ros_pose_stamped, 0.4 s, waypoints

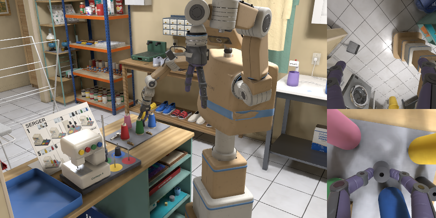R 325 -651 54, 20 -19 -96, -70 -72 0, 23, tips 0 -20 145, 0 20 146. L 328 459 614, 0 0 -100, 0 -100 0, 126, tips 0 75 146, 0 -74 147. Base. Camera 609 1259 906, -21 -91 -37, -97 23 -2
right_pose: {position: {x: 0.3247, y: -0.6512, z: 0.0539}, orientation: {x: 0.917, y: -0.374, z: 0.129, w: 0.052}}
right_gripper: {position: 0.0230}
right_thumb: {thumb_x: 0.0000, thumb_y: -0.0199, thumb_z: 0.1452}
right_index: {index_x: 0.0000, index_y: 0.0197, index_z: 0.1460}
left_pose: {position: {x: 0.3283, y: 0.4594, z: 0.6142}, orientation: {x: 1.000, y: 0.000, z: -0.001, w: 0.000}}
left_gripper: {position: 0.1261}
left_thumb: {thumb_x: 0.0000, thumb_y: 0.0746, thumb_z: 0.1460}
left_index: {index_x: 0.0000, index_y: -0.0741, index_z: 0.1465}
base: {forward: 0.0000, left: 0.0000, turn_left: 0.000}

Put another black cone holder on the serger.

right_pose: {position: {x: 0.4013, y: -0.5744, z: 0.1546}, orientation: {x: 0.957, y: -0.250, z: 0.138, w: 0.040}}
right_gripper: {position: 0.0080}
right_thumb: {thumb_x: 0.0000, thumb_y: 0.0098, thumb_z: 0.1299}
right_index: {index_x: 0.0000, index_y: -0.0227, index_z: 0.1206}
left_pose: {position: {x: 0.3283, y: 0.4597, z: 0.6142}, orientation: {x: 1.000, y: 0.000, z: -0.001, w: 0.001}}
base: {forward: 0.0001, left: 0.0000, turn_left: 0.000}
